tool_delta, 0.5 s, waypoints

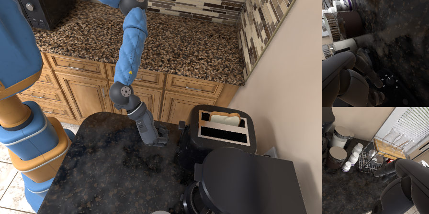R -283 284 157, 0 100 0, 59 0 -81, 96, tips 17 -13 122, 29 106 123, 6 107 125, -18 107 121. L 68 595 332, 78 58 24, -7 -30 95, 1, tips 17 -34 124, 24 -58 125, 6 -44 75, -13 -40 66. Camera 700, 7 79 61, 100 -8 0

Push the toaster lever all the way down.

R500500500500500500500 L473527481524502468499t500492500i500508500m500500499r500500500
